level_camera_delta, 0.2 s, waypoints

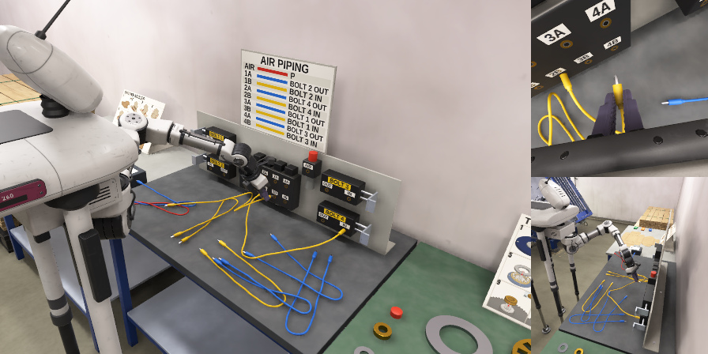R 25 732 1267, 40 87 27, 57 0 -82, 12. Base. Camera 1705, 2 46 89, 100 -4 0

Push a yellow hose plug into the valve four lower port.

R532518512502476500488 B500500500
